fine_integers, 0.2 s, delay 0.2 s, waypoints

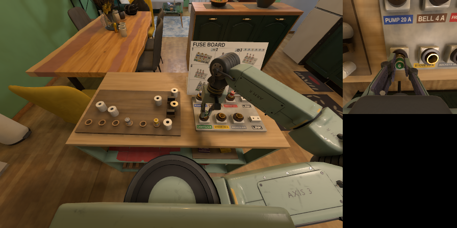R 579 -165 84, 0 0 -100, -4 -100 0, 20. Base. Head 1 53. Camera 230 1 537, 60 1 -80, 1 -100 0
57880,-16530,8421,31407,-650,-4,1997,0,0,0,135,9316

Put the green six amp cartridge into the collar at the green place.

57897,-16527,8481,31406,-647,-3,3615,23,27,3,232,9226
